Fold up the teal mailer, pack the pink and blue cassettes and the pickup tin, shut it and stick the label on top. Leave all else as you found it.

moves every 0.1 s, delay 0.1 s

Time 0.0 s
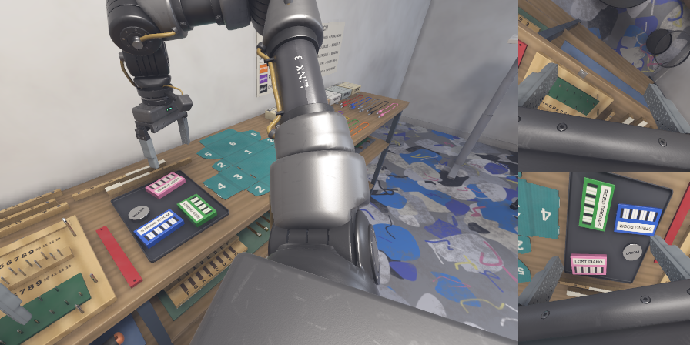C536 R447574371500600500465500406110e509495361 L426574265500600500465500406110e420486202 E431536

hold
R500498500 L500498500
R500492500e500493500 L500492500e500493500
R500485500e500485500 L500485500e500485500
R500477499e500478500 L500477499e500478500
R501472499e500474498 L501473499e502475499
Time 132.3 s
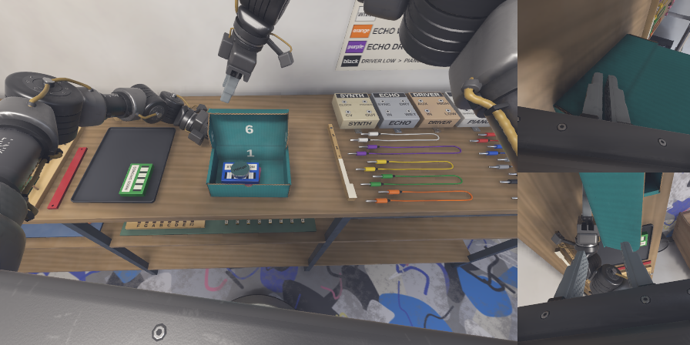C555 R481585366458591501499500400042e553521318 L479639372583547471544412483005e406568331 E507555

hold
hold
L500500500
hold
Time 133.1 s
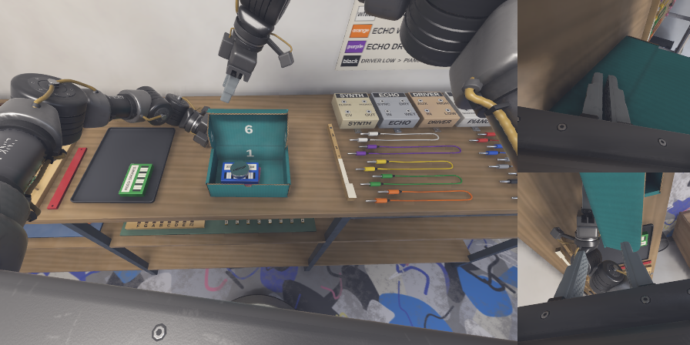C555 R481585366457590501499501400042e553521318 L483640370583547471544412484005e407569331 E507555

hold
R501500500
hold
hold
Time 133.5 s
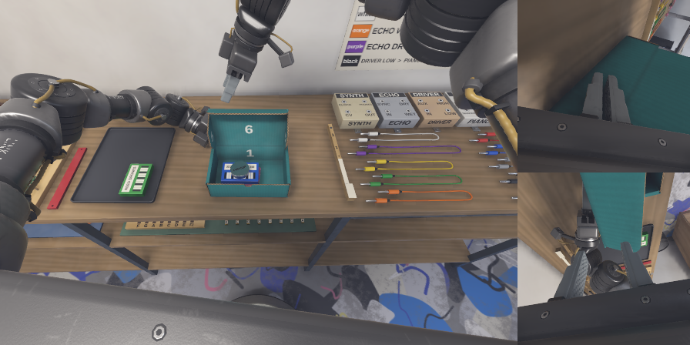C555 R481585367457590501499501400042e553521318 L483640370583547471544412484005e407569331 E507555

R500510499
R500520497
R500524493
R500520488
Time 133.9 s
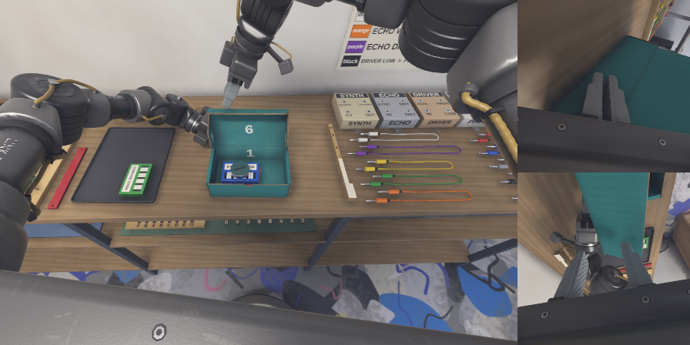C555 R481590366457591501499501400042e554523319 L483640370583547471544412484005e407569331 E507555

R500517481
R500515477e518505503
R500514476e516507503
R500514477e513509503
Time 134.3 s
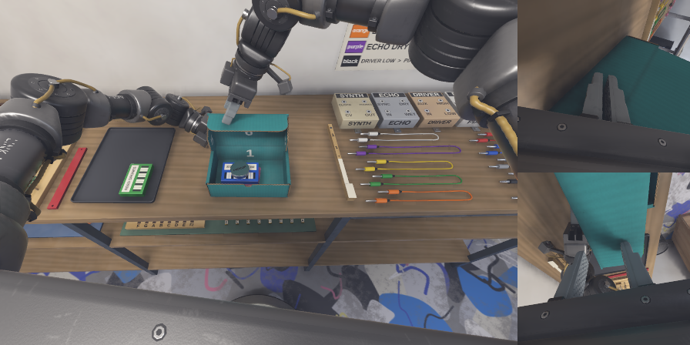C555 R481597359457590501499501400042e560527320 L483640371583547471544412484005e407569331 E507555

R500516477e512511503
R500518478
R500520480500500500500
R500521483502500500500
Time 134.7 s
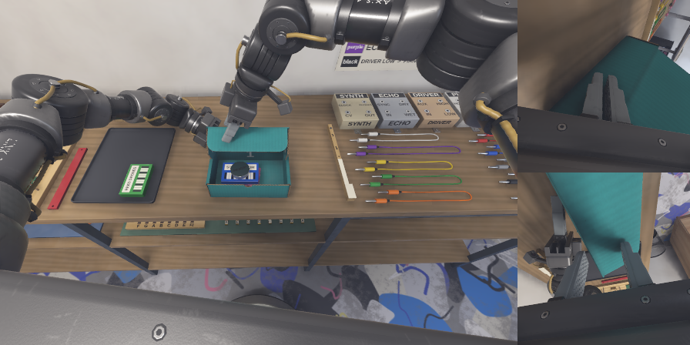C555 R481603350457590501499501400042e565531321 L483641370583547471544412484005e407569331 E507555

R500524485504500500500
R500525489507500499500 L500500500
R500527493510500499500
R500528497513500499497
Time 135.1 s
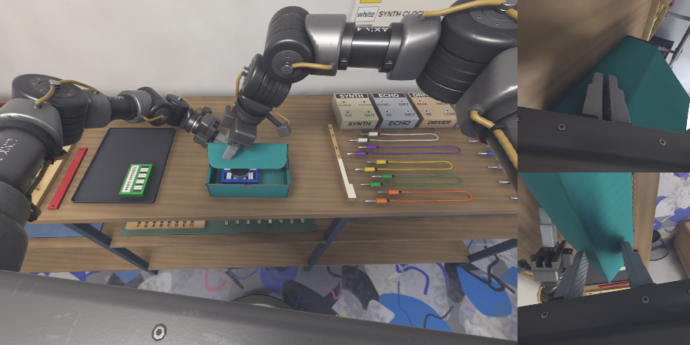C555 R481611345457590507499507400043e568537323 L483641370583547471544412484005e407569331 E507555

R500528497516500500500
R500526496519500500496e500512501
R501524493523500499500e495512501
R501518492523501499500e491512501
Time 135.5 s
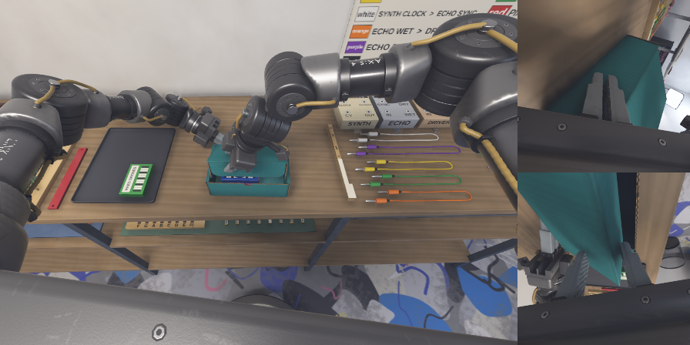C555 R481621342457586527499529404040e570543323 L483640371583547471544412484005e407569331 E507555

R501510495516500499500e491508502
R500505498
R500501500501500500500
R500501501500500500503
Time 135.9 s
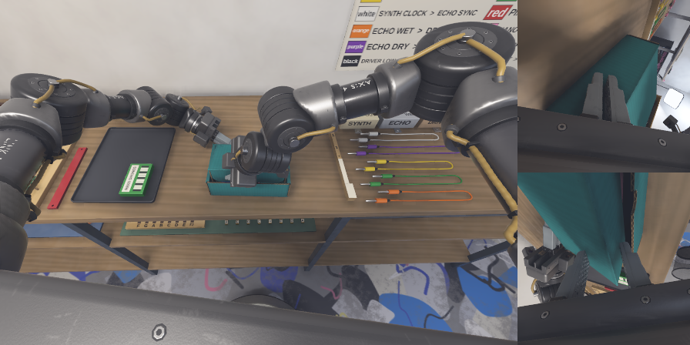C555 R481624340458580542499547411040e567545323 L483640371583547471544412484005e407569331 E507555

hold
hold
hold
R500500501500500500497
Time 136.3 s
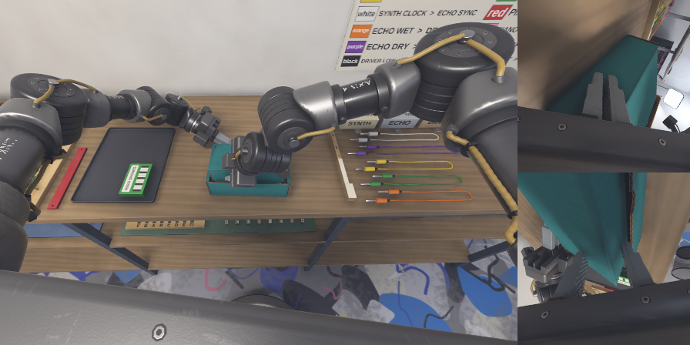C555 R481625340458580542499546411043e567546323 L483640371583547471544412484005e407569331 E507555

R500500501500500500508
hold
R500501501500501500490
R500501501500501500497
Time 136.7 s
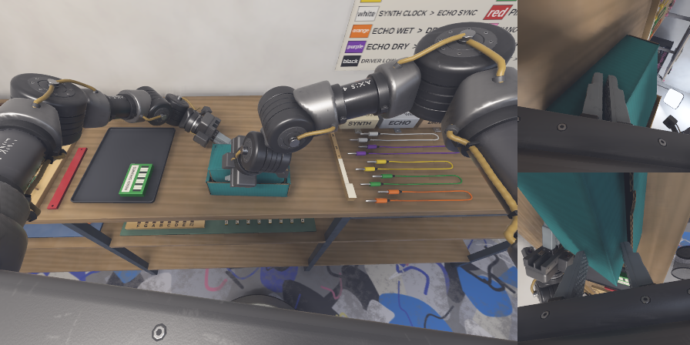C555 R481625340458580542499546411043e567546323 L483640371583547471544412484005e407569331 E507555

R500501501500500500500
R500501499500500500507
R501500501500500500500
hold
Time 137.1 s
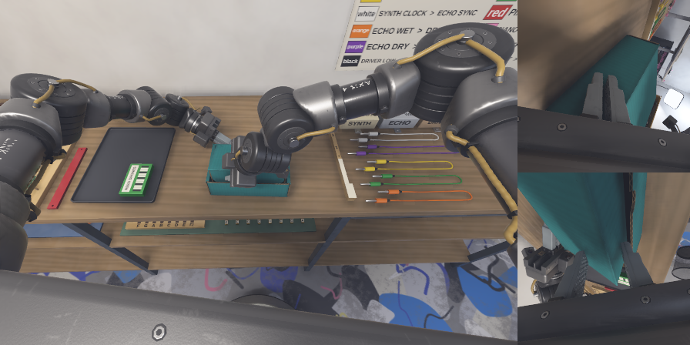C555 R481625340458580542499546411043e567546323 L483640371583547471544412484005e407569331 E507555

hold
hold
R500503495495500500513
R500505489489500500500
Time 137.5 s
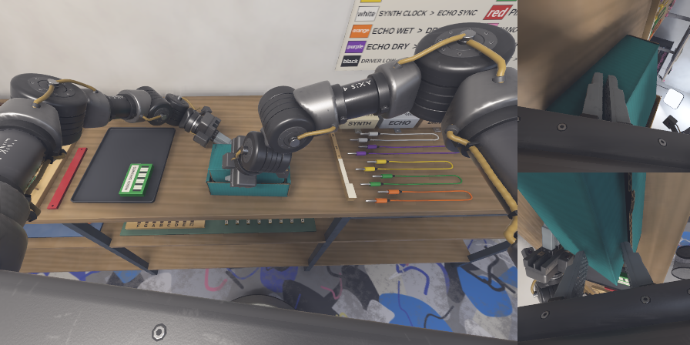C555 R481625340458581542499545411049e567546323 L483640371583547471544412484005e407569331 E507555

R500508487484500500500
R500510490483500500500
R500514494484500500500
R500515497487500500500
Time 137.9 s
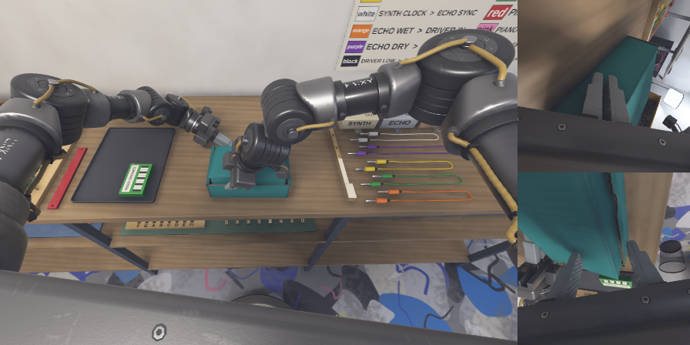C555 R481628336458587525499527404056e569547323 L483640370583547471544412484005e407569331 E507555

R500513498
R500510499497500500500
hold
hold
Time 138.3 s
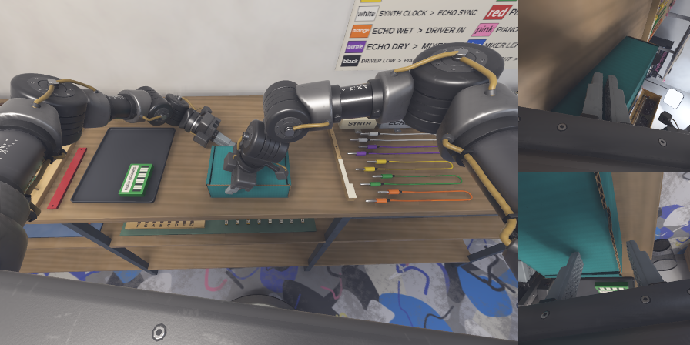C555 R481632335458589517499518402056e569552323 L483640370583547471544412484005e407569331 E507555

hold
R500486500e499487501 L488495504
R502471500500499500480e502476500 L475489508
R512463503502493500500e518469498 L466484511
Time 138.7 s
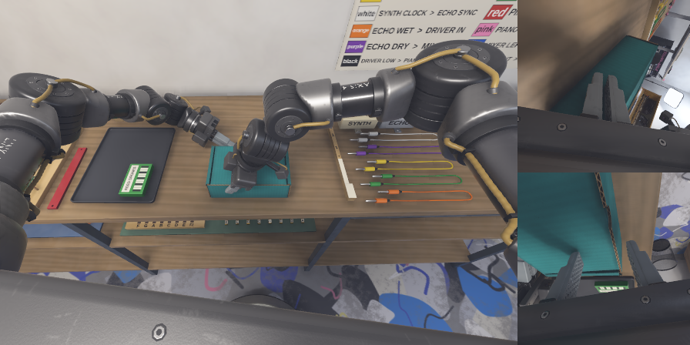C555 R481631335458589517499518402056e569551323 L482640371583547471544412484005e407568331 E507555

R526470506504486500500 L466482508500498500531
R541478510505479501500 L469476502500491501500
R549483512507474501500 L470468496500483503500e443467474
R553486512508472501500 L470462490500477504500e434462465
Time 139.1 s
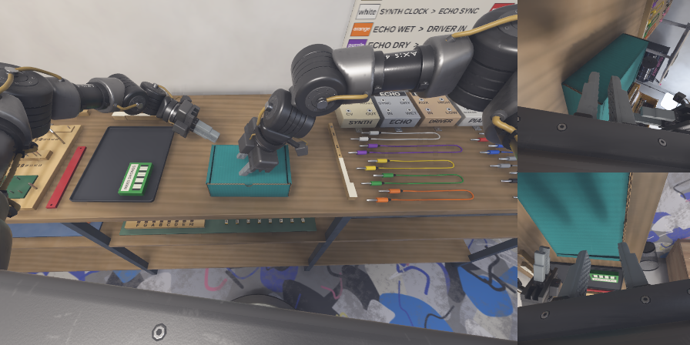C555 R492617338454588512519523405036e580540321 L467630373585548477546412487021e398562328 E507555

R553486512508471501500 L469459487501474503500e434464457
R553487511507472501500 L468460486501473503500e438472451
R550487512507474501500 L470462488500475503500
R533492508505483500500 L481475492500484502500
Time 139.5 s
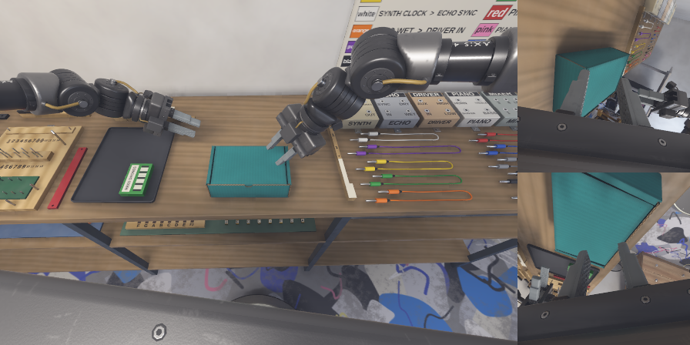C555 R513613343450586503552533421036e601537316 L455616369585552508552415504036e372550313 E507555

R514497504
L499499500
R500501501500500500500
R500501500
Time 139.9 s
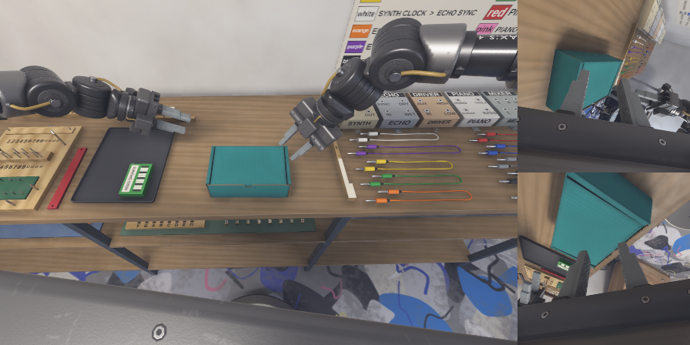C555 R519612344450586501560536428036e606534313 L452611368583553516552415509036e364546304 E507555

L501500499
E508497
E528489
E559476
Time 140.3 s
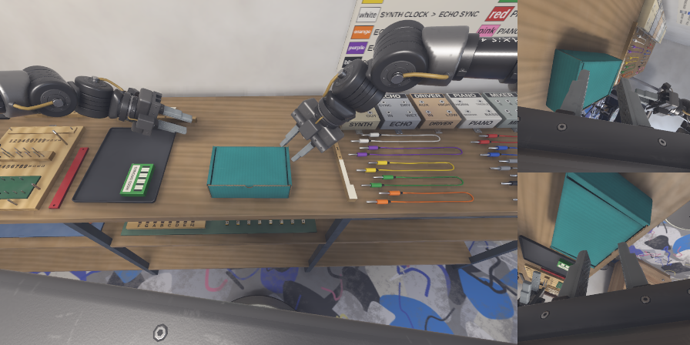C555 R521612344449586502559536428036e607535312 L454611368583553515552415508036e366547306 E508555

E592462
E620450
E639442
E647439
